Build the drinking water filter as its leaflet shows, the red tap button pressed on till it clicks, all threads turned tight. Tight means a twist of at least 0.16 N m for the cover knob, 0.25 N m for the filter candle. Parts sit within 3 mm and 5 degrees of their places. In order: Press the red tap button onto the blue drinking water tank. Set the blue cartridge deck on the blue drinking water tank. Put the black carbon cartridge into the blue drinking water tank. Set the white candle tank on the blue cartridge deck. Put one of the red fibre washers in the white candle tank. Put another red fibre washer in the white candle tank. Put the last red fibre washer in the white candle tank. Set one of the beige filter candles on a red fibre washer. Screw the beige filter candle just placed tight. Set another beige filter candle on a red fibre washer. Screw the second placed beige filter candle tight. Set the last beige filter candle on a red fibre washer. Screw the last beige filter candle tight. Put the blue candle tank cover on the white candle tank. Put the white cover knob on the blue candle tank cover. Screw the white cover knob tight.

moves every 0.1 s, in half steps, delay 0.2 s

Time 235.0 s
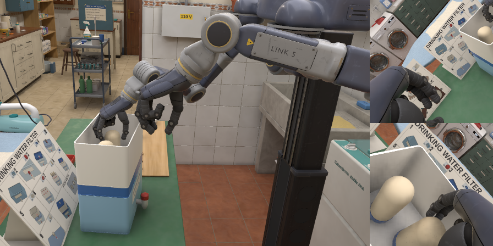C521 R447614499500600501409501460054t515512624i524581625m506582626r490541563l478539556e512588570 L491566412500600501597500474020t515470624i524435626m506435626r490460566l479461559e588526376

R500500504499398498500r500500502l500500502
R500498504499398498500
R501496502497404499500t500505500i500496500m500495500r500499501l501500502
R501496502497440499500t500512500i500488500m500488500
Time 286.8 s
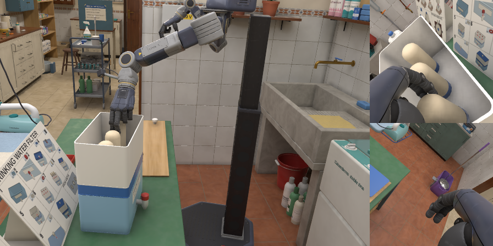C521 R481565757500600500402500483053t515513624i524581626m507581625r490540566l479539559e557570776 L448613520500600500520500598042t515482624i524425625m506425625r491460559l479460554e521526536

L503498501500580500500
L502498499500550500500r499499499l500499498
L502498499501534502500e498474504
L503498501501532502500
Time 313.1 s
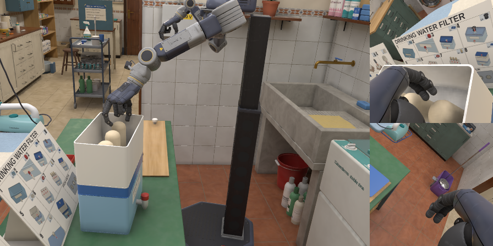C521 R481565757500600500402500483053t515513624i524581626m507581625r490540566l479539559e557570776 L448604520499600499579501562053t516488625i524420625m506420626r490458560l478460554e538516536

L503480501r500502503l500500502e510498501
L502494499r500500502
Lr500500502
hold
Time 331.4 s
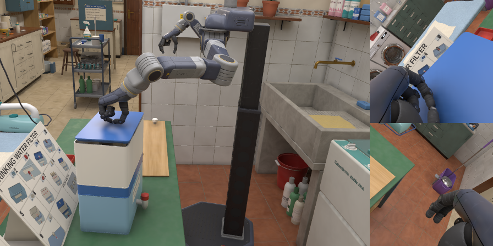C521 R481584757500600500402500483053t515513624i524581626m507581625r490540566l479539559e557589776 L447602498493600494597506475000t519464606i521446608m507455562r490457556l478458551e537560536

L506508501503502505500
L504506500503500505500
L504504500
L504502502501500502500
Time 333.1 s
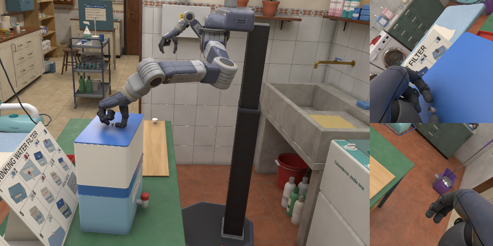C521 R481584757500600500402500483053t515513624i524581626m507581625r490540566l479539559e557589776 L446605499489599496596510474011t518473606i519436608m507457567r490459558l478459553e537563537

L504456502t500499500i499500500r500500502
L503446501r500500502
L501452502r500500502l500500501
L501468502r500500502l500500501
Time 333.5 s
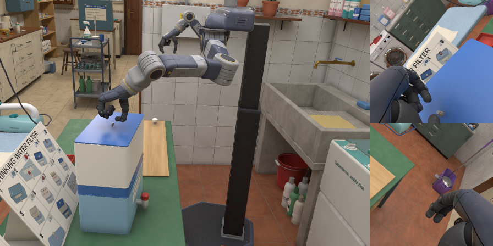C521 R481584757500600500402500483053t515513624i524581626m507581625r490540566l479539559e557589776 L446598499489599496596509475010t518471606i518435608m507457573r490460563l479461558e538560536

L501482502r500500502
Lm500499501r500500502
hold
hold
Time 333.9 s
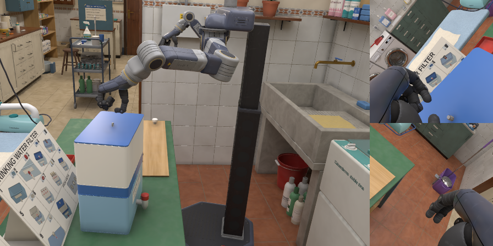C521 R481584757500600500402500483053t515513624i524581626m507581625r490540566l479539559e557589776 L446592499489599496596509475010t518471606i517435608m507457574r490460565l478461559e537556535

Lt500501501i500499502
Lt500506509i499491511m499500511
Lt500520517i500476517m498487534
Lt499533516i504466513m499456547
Lt498532507i506472504m501443536
Lt498520499i506486499m501460515
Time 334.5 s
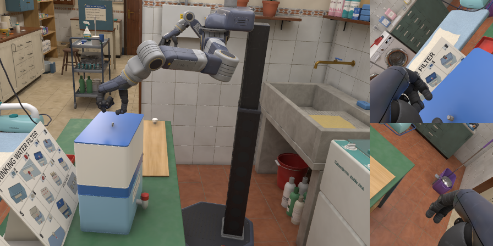C521 R481584757500600500402500483053t515513624i524581626m507581625r490540566l479539559e557589776 L446592499489599496596509475025t518479617i516423621m505455590r490460566l478461560e537556535

Lt498509498i503495499m501478501
Lm500490499
hold
hold
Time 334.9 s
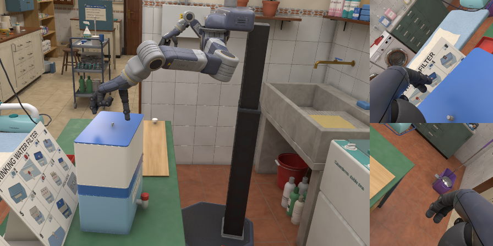C521 R481584757500600500402500483053t515513624i524581626m507581625r490540566l479539559e557589776 L446592499489599496596509475096t516510624i523395625m506402626r490460566l478461560e537556535

L503482501500502500500t500492502i501509501m500509500
L503462501500504500500t500484502i501512501m500512500e493474497
L504434502500506500500t500485501i500511500m500511500e488460496
L504410502500508500500t500490500i500509500m500511500e482450497
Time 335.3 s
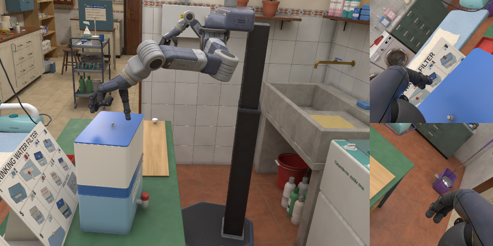C521 R481584757500600500402500483053t515513624i524581626m507581625r490540566l479539559e557589776 L446591499489599496596509474096t515510623i523398626m506396626r490460566l478461560e537556535

L502394503500510500500t500491500i500510500m500512500e468436499
L503394505501510497500t500489500i500510500m500512500
L504420521501510497500t500490500i500509500m500506500
L507452541500510500500t500498499i500500499m500502499
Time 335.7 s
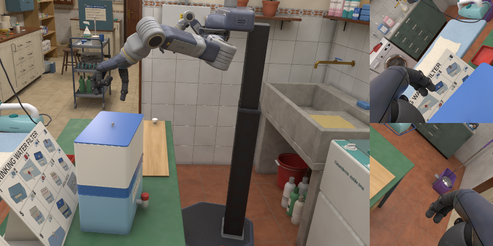C521 R481584757500600500402500483053t515513624i524581626m507581625r490540566l479539559e557589776 L446573499489599497594509469065t515493625i524414626m506413626r490460566l478461560e533545535

L511494564500510500500t500501500i500503500m500504500
L515526585501510497500t500500499i500502500m500502500e553524498
L514544595501510497500t500493499i500506499m500504499r500500498l501500499e551532499
L515548599502510499500t500499500i500501500m500501500r499500500l501500500e548538501
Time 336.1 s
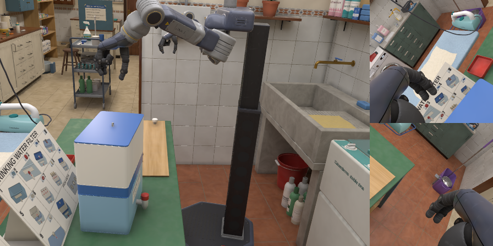C521 R481584757500600500402500483053t515513624i524581626m507581625r490540566l479539559e557589776 L447562507490600498592508461052t515487624i524420625m506420625r490460566l478461560e534541535

L513552600502510499500t500494500i500503500m500504500r500500499l500500499e543536504
L513552600502510499500t500501500i500499500m501500500r500500501l500500501
L515550599502512499500t500501500i500499500e520558506
L514548598500512500500m500498500e505578508
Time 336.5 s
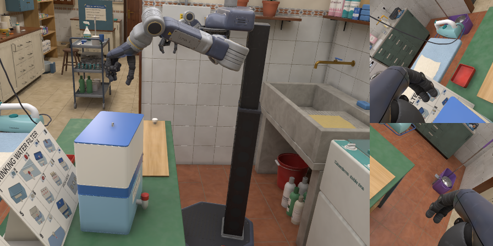C521 R481584757500600500401500483053t515513624i524581626m507581625r490540566l479539559e557589776 L450573529492600498589507455044t515483624i524424625m506423625r490460565l479461559e545548536

L514550598500510500500e499582513
L514550598502510499500e500572514
L514550598502510499500e495556515
L515550599501512497500e490564518
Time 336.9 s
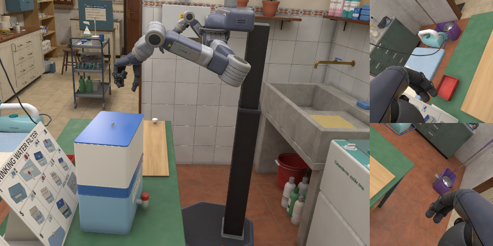C521 R481584757500600500402500483053t515513624i524581626m507581625r490540566l479539559e557589776 L452584551492600499585506447046t515483624i524423625m506423625r490460566l479461560e548563538

L515550599501512497500e478584528
L512552599502510499500e470598542
L512550599500510500500e467600553
L514550598499510498500e470584554
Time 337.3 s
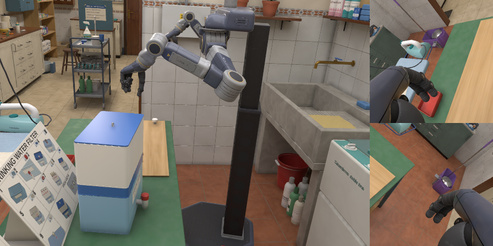C521 R481584757500600500402500483053t515513624i524581626m507581625r490540566l479539559e557589776 L454596573494600500580505440046t515484624i524423625m506423625r490460566l479461560e545578542

L515550596499510498500
L517550598499510498500
L514548598502510499500
L514550598502512499500
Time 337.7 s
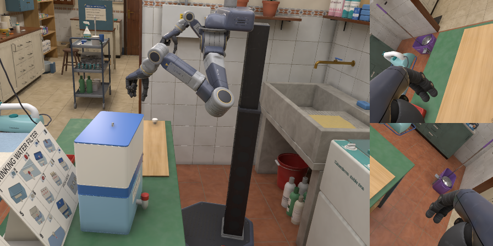C521 R481584757500600500402500483053t515513624i524581626m507581625r490540566l479539559e557589776 L457607594495600500576504435046t515484624i524423625m506422625r490460566l479461560e539597553

L514550598500512500500e482528528
L514550598500510500500
L513550596500510500500
L514550598500510500500
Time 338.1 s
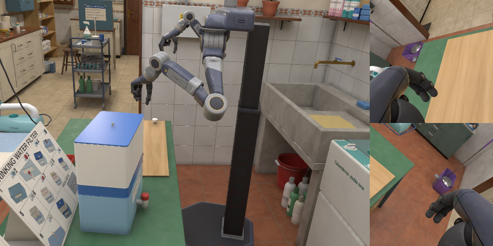C521 R481584757500600500402500483053t515513624i524581626m507581625r490540566l479539559e557589776 L459619616496600500570503428046t515484624i524423625m506422625r490460566l479461560e536604560

L514550598501510497500
L513550596501510497500
L513550596500510500500
L514550598500510500500
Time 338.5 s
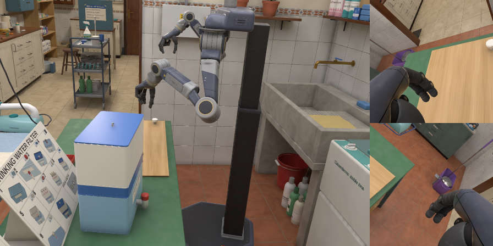C521 R481584758500600500402500483053t515513624i524581626m507581625r490540566l479539559e557589776 L461630638497600500564502423046t515484624i524423625m506422625r490460566l479461560e530610569

L514550598500510500500
L513550596500510500500
L512550594501510502500
L513550596503510501500
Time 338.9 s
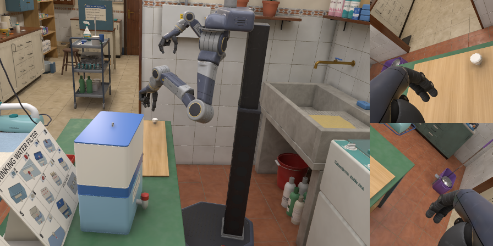C521 R481584758500600500402500483053t515513624i524581626m507581625r490540566l479539559e557589776 L464642660499600500558501418046t515484624i524423625m506422625r490460566l479461560e523616581

L512548594502510499500
L510548591500510500500
L508546589500510500500
L508542585503508501500
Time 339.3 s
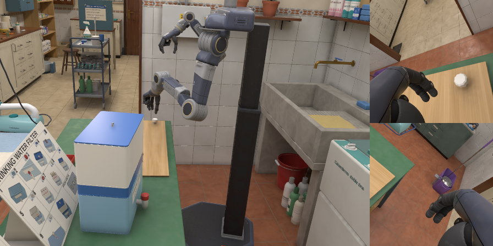C521 R481584758500600500401500483053t515513624i524581626m507581625r490540566l479539559e557589776 L467653682500600500551500414046t515484624i524423625m506422625r490460566l479461560e517619593

L505530565503506501500
L504518540
L502506518503500501500
L499500503
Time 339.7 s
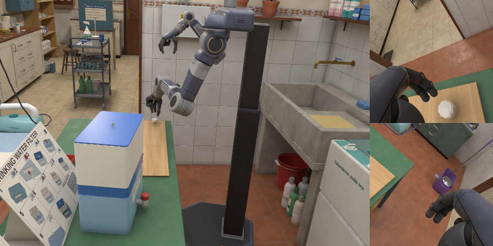C521 R481584758500600500402500483053t515513624i524581626m507581625r490540566l479539559e557589776 L468663700500600499545499411046t515484624i524423625m506422625r490460566l479461560e503616602

hold
hold
hold
hold
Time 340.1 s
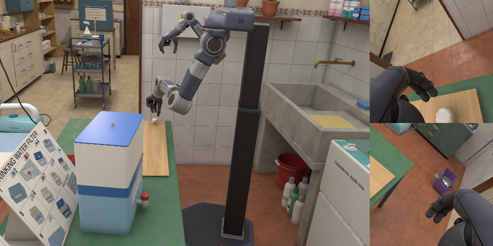C521 R481584758500600500402500483053t515513624i524581626m507581625r490540566l479539559e557589776 L469664703500600499545500411046t515484624i524423625m506422625r490460566l479461560e502615604

L501498497
L500498496
hold
hold
L501500497
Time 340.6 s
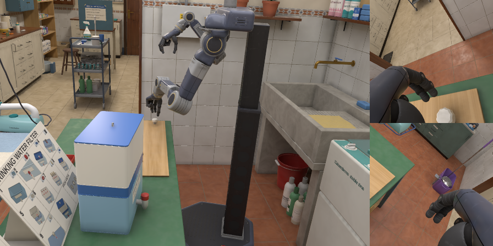C521 R481584758500600500402500483053t515513624i524581626m507581625r490540566l479539559e557589776 L468664702500600500545500411046t515484624i524423625m506422625r490460566l479461560e502615604

hold
L501504497e492496498
L500514496
L497526495
L500538496502502499500
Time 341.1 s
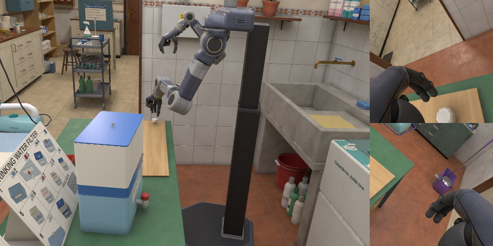C521 R481584758500600500402500483053t515513624i524581626m507581625r490540566l479539559e557589776 L468664702500600500545500411046t515484624i524423625m506422625r490460566l479461560e501615604

L501538497t500498500i500501500
L501528497t500493500i500503500m500503500r500500499l500500499
L501516497t500499500i500501500m501500500r500499500
Lt500493499i500504499m500504499r500500499
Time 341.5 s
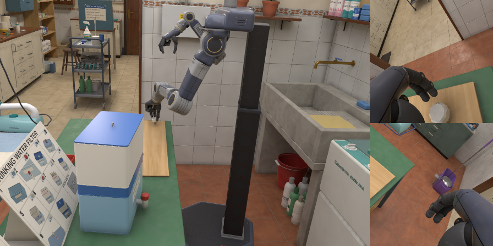C521 R481584758500600500402500483053t515513624i524581626m507581625r490540566l479539559e557589776 L467672702500600500544500410046t515483624i524423625m506422625r490460566l479461560e502616604

Lt500501500i500501500m500502500r500500501
Lt500499500i500503500l500500501
Lt500492501i500510501m500509501
Lt500498500i500501500m500501500l501500500
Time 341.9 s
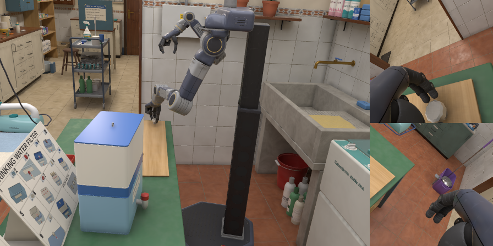C521 R481584758500600500402500483053t515513624i524581626m507581625r490540566l479539559e557589776 L467674702500600500544500410036t515478624i524427625m506426624r490460565l478461559e503616604

Lt500492499i499503499m500504499r500500498l501500498
Lt501486496i499505498m500505498r500500497l501500497
Lt501484496i499509498m500507498r500500497
Lt501492498i499506499m500504499r500500497l501500497
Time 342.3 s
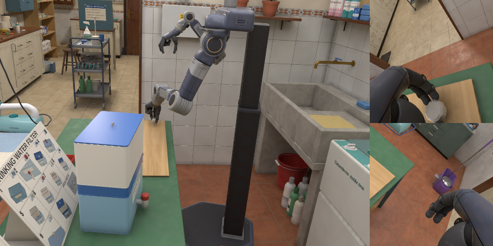C521 R481584758500600500402500483053t515513624i524581626m507581625r490540566l479539559e557589776 L467674702500600500544500410030t515475624i524430625m506429625r490460566l479461559e503616604

Lt501491498i499507499m500506499r500500497
Lr500500497l500500498
Lr500500497l500500498
hold
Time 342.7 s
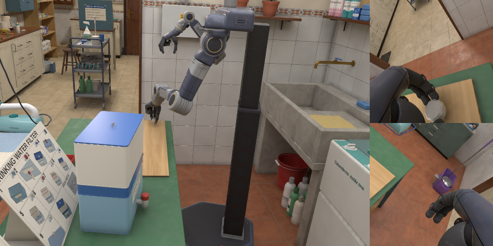C521 R481584758500600500402500483053t515513624i524581626m507581625r490540566l479539559e557589776 L467674702500600500544500410028t515473624i524431625m506430625r490460562l479461556e503616604

Lm500504498r500499497l500499498
L502492499
L502482496
L500468488500496500500t500490498r499499499l500499499
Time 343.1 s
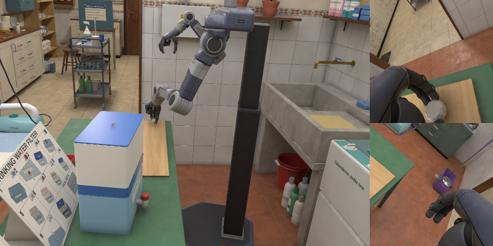C521 R481584758500600500402500483053t515513624i524581626m507581625r490540566l479539559e557589776 L467674702500600500544500410028t515474624i524431625m506431625r490460558l479460553e503616604

L500458477500492500500
L497454454500484500500
L495454432500476500500t501489497r500499499l500499499e563518472
L494458419500470500500t501487496i499507498m500506498
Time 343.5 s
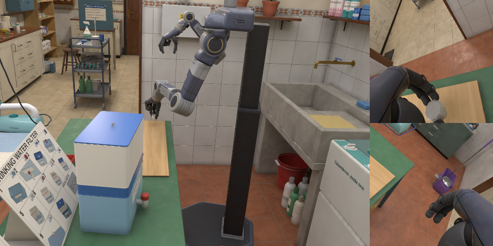C521 R481584758500600500402500483053t515513624i524581626m507581625r490540566l479539559e557589776 L467666698500600501548500412028t515474624i524431625m506431625r490459557l478459552e505617602

L495462416500470500500t501485496i499508498r500498499e619526513
L494462419498470501500t501485496m499507498e647520562
L492462420497470499500e641504589
L491462418497470499500e607488584
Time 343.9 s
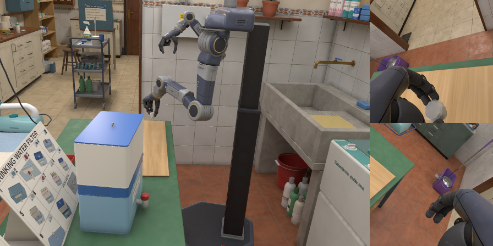C521 R481584757500600500402500483053t515513624i524581626m507581625r490540566l479539559e557589776 L465657681500600501566501425027t515473624i524431625m507431625r490457556l478458551e526622600

L497466408497468499500e578484560
L491460399497464499500e555484546
L492458397499464498500
L492458397499464498500
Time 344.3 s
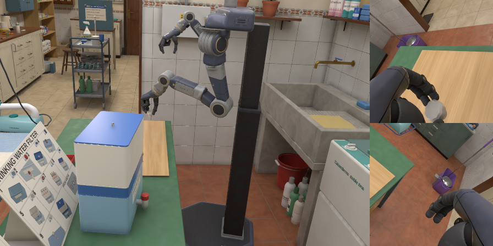C521 R481584758500600500401500483053t515513624i524581626m507581625r490540566l479539559e557589776 L463649663500600501583501444027t515473624i523432625m506431625r490457556l478458551e551620618

L492458397497464499500
L491456399498464501500
L491456399500462500500
L491456399499462498500e469510496
